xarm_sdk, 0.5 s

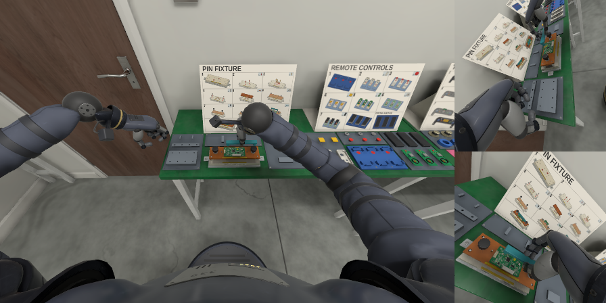R 517 -55 916, 0 0 -100, 100 1 0, 11, tips 15 33 124, 24 58 125, 7 59 125, -10 42 56, -22 42 51. L 493 262 925, 0 0 -100, -58 81 -1, 11, tips 18 -28 106, 17 -66 108, 7 -43 74, -10 -40 66, -21 -39 59. Base. Head 0 52. Camera 125 1 1348, 62 0 -79, 0 -100 0
right.set_servo_cartesian([517.4, -54.6, 915.9, 179.8, 0.2, 90.4])
right.set_gripper_position(94)
right.move_thumb(15.2, 33.1, 123.6)
right.move_index(24.2, 58.5, 125.1)
right.move_middle(6.7, 59.0, 125.0)
right.move_ring(-10.3, 42.1, 56.3)
right.move_little(-21.9, 41.7, 51.0)
left.set_servo_cartesian([492.7, 262.3, 924.6, -179.7, 0.0, -144.4])
left.set_gripper_position(101)
left.move_thumb(17.5, -28.1, 106.1)
left.move_index(17.4, -65.9, 108.3)
left.move_middle(6.5, -43.2, 74.1)
left.move_ring(-9.6, -40.1, 65.9)
left.move_little(-21.2, -38.9, 59.3)
base.move(0.0, 0.0, 0.0)
head.move(0.0, 52.0)

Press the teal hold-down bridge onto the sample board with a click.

right.set_servo_cartesian([511.9, -28.9, 894.0, 179.8, 0.1, 90.4])
right.set_gripper_position(0)
right.move_thumb(17.4, 52.2, 116.5)
right.move_index(21.3, 47.8, 121.3)
right.move_middle(5.8, 49.2, 120.7)
right.move_ring(-10.1, 41.9, 56.5)
right.move_little(-21.4, 41.3, 51.3)
left.set_servo_cartesian([492.7, 262.0, 924.7, -179.7, 0.0, -144.4])
left.set_gripper_position(103)
left.move_thumb(17.4, -28.0, 106.1)
left.move_index(17.3, -65.9, 108.2)
left.move_middle(6.5, -43.3, 74.3)
left.move_ring(-9.7, -40.0, 65.8)
left.move_little(-21.1, -38.8, 59.0)
head.move(-0.1, 52.0)
